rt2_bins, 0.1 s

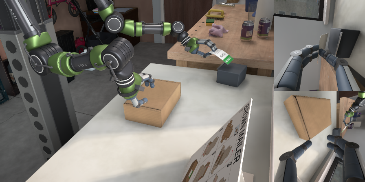R 578 -168 176, 14 78 -62, 11 61 79, 40, tips 0 -29 145, 12 28 147, -12 28 146. L 729 377 147, 96 -25 -9, -8 3 -100, 0, tips 0 5 144, 12 -7 146, -12 -8 146. Base. Camera 884 -858 607, -39 78 -49, 91 40 -8

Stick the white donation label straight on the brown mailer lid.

0 129 130 127 128 128 128 175 128 128 128 128 128 128 128 128 128 126 125 128 128 128 128 255 128 128 128 128 128 128 128 128 128 128 128 128
